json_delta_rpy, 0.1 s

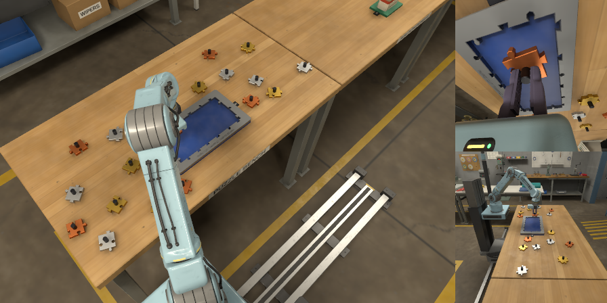R 545 -305 84, -1 0 -100, 100 -7 -1, 13. Base. Camera -115 69 1060, 39 -38 -84, -69 -72 1

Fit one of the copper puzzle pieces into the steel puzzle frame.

{"arm": {"position": {"x": 8.4, "y": 5.8, "z": -5.8}, "rotation": {"roll": -0.2, "pitch": 0.1, "yaw": -1.3}, "grip": 0.00}}
